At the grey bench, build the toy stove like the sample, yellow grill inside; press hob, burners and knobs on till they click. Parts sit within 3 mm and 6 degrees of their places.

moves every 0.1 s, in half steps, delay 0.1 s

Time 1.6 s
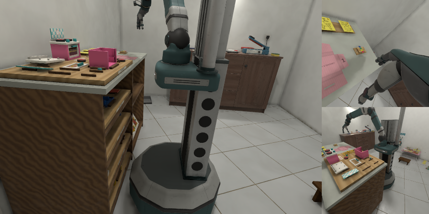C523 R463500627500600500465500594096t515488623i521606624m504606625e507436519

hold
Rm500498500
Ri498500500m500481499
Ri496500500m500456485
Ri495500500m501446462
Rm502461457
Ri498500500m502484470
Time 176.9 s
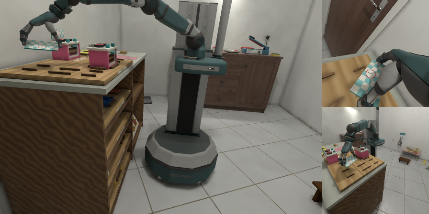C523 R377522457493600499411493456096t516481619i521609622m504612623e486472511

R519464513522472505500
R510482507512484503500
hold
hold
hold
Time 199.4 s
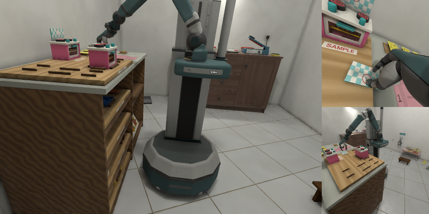C523 R410540557492598479418506556014t515526625i515566626m506543575e510439532

R520500515462560509500t500503500i500499500
R520500515464560508500
R521502512464558508500
R520502511464560508500m500500501
R520500511464560508500
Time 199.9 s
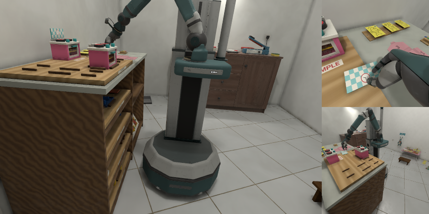C523 R414539559467585458457526587009t515530625i516563626m506543574e513437533

R520500511465560509500
R520502511465560509500
R521502508465560509500
R520500506464560508500
R520502506464560508500
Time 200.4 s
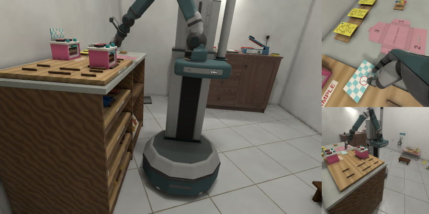C523 R418539561437566460503554584009t515530625i516564626m506543575e517435532

R519502507467560509500
R518502505467560509500
R518506505466562507500
R518520505466560507500
R515532504470556507500
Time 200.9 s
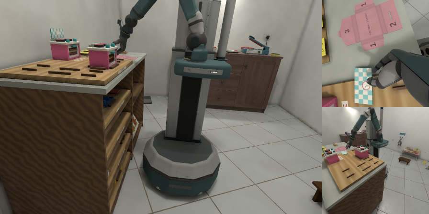C523 R422539564415551484538578549009t515530625i516564626m506543575e520434531

R512542501478542505500
R507544501486526502500
R503528501494512501500
R500510500
hold
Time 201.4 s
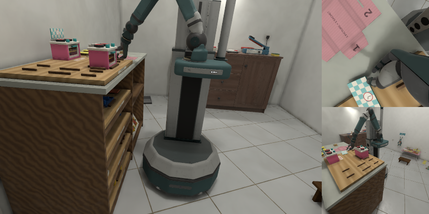C523 R424548565411546504546586521009t515530625i516564626m506543575e515436532

hold
R487498501
R475498503
R472500502
R474500501500500500500
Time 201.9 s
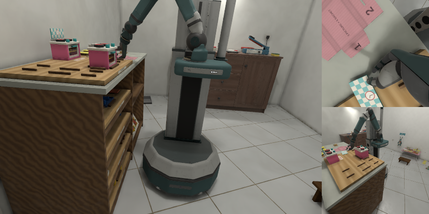C523 R422548565411546504546586520009t515530625i516564626m506543575e514437533

R476498500
R478500501500500500500
R487500500
R496500500500500500500
hold
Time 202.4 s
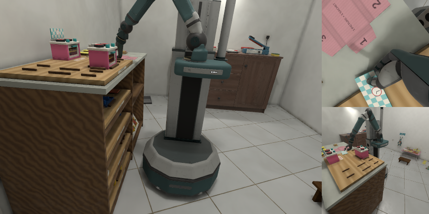C523 R416548566411546503546587520009t515530625i516564626m506543575e510439533

R500500500
Rt499506500i500494500
hold
Rt500506500i501493500
Rt501506500i501493500
Rt500506500i501493500
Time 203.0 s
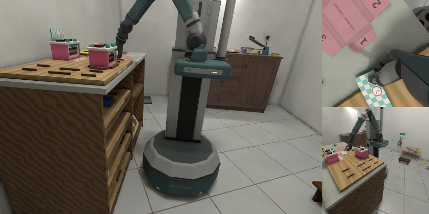C523 R416548565411546503546586520000t515536625i516557626m506543575e510439533

Rt500504498i500495498m500500499
Rt501507497i501494497m500500497
R500496500
R500492500t500506498m500500497
R500488500m500500497
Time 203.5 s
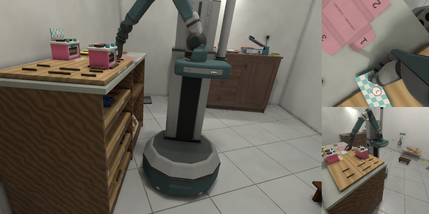C523 R416548565411546503546587520000t515537624i516555625m506543572e510439533

R500486500
R501484502m500500497
R501482502
hold
R500496500m500500498
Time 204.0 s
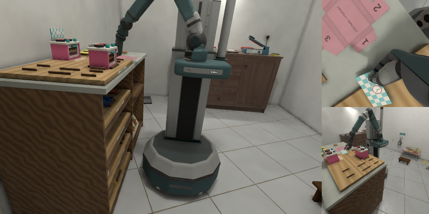C523 R416544565411546503546587520000t515537624i516555625m506544568e512438532

hold
hold
R500482500t501512496i502489496
R500466500t502521492i503480492
R500458500t504527487i505474487m500501499
R500462500m500501498
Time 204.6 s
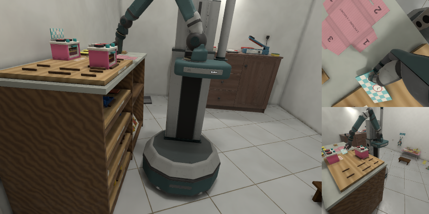C523 R416540565411546503546587520000t515539624i518553625m506544566e515436532

R500478500t504526488i503474486m500501498
R500492500m500500498
Rt507526488i505475487
hold
R500498500502498499500
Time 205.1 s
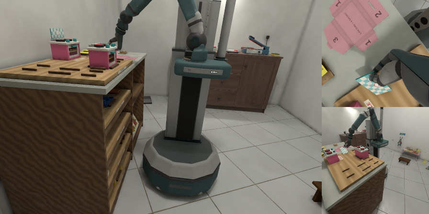C523 R416535565411546503546586520000t513540623i517553625m506545564e517435531

R501480502508486498500
R501462502516470497500
R502454504526454495500
R502456504532444494500
R500460504536440492500
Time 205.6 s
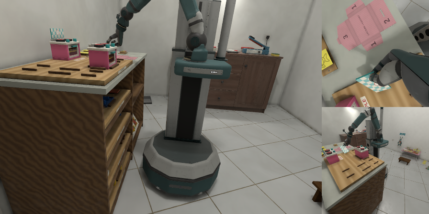C523 R416528565413549491542582539000t512540623i517552625m506545563e521433530

R499464503538438491500t509527487
R499468503538438491500
R498470501538438491500
R498470501537438490500
R497470499537438490500
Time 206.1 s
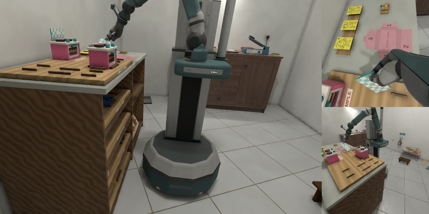C523 R417520565431563464512559580000t513540623i517552625m506545563e525432530

R497470497537438490500
R498470496540438491500
R498472496540438491500
R498472495539440489500
R495472494539440489500
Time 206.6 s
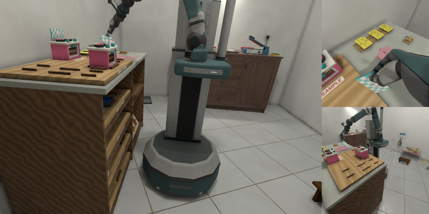C523 R417512565461583459466528590000t513540623i517552625m506545563e527431529

R497472493539440489500
R498474492539440489500t510527488i505476488
R498474492540440491500
R497474493540440491500
R498474492542440490500
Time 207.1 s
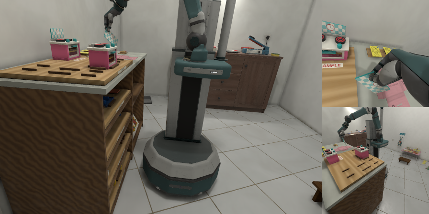C523 R418506564489597479423505563000t514539624i517552625m506545563e528431528

R500476491539442489500
R502478490537448490500
R500482491532456492500
R499486494524466495500
R500492496514480496500
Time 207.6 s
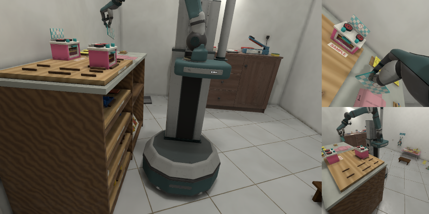C523 R418500563500599512402498519000t515539624i517552625m506545563e529430527

hold
R500500500500500500500
hold
hold
B505500500
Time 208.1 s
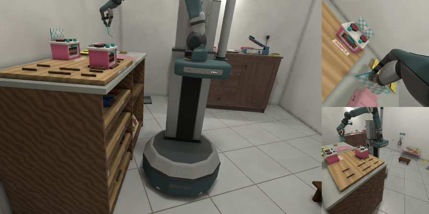C523 R418499563500598518401498510000t515539624i517552625m506545563e530430526

B514500500
B525500500
B534500499
B543500499
B551500499
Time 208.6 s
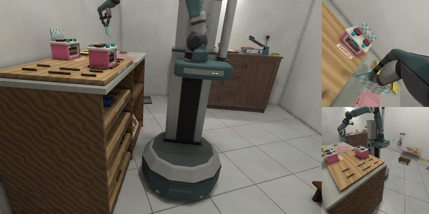C523 R417499554500598518401498510000t515539624i517552625m506545563e529430517

Rt509528486i505477488 B557500499
B562500499
B566500499
B568500499
B569500499
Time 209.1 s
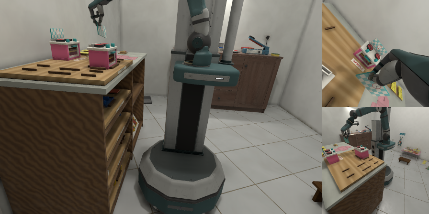C523 R414499523500598518401498511000t516539624i517553625m506545563e525430486

B568500499
B565500499
B561500499
B556500499
B549500499
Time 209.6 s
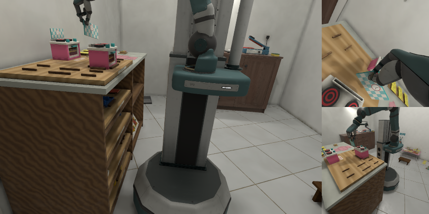C523 R410499488500598518401498511000t517539624i516553625m506545563e521430451

Rt506527487i505476488 B542500500
B533500500
B523500500
B512500500
B503500497
